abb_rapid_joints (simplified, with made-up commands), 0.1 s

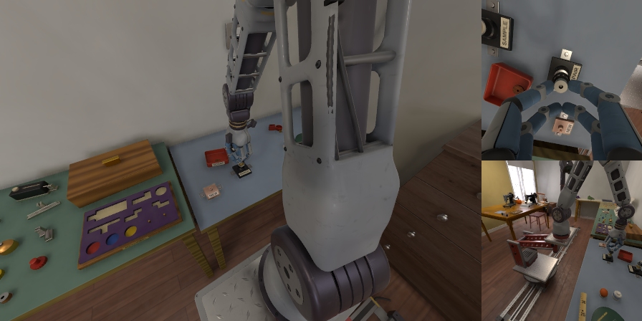R joints 12 21 127 0 32 153, 721 -85 91, 1 0 -100, -97 -26 -1, 19, tips 18 -18 147, 18 17 147, -18 7 143, -18 -8 143. Torso joints 335. Base. Head -31 45. Camera 306 149 549, 61 -36 -71, -51 -86 0
MoveAbsJ [11.6,20.6,127.0,0.1,32.1,153.4], v10, fine, tool0;
g_MoveTo 18.7;
Set_thumb [18.2,-17.9,147.2];
Set_index [18.4,16.8,147.0];
Set_middle [-18.4,7.3,143.0];
Set_ring [-18.4,-7.6,142.9];
Set_torso [335.3];
Set_base [0.0,0.0,0.0];
Set_head [-30.6,45.0];

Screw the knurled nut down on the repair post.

MoveAbsJ [12.4,20.2,127.8,0.3,31.8,127.9], v50, fine, tool0;
g_MoveTo 20.0;
Set_thumb [18.1,-19.3,146.2];
Set_index [18.4,18.3,146.0];
Set_middle [-18.4,9.4,143.1];
Set_ring [-18.4,-9.7,142.9];
Set_base [0.1,0.1,0.0];
Set_head [-30.7,44.9];
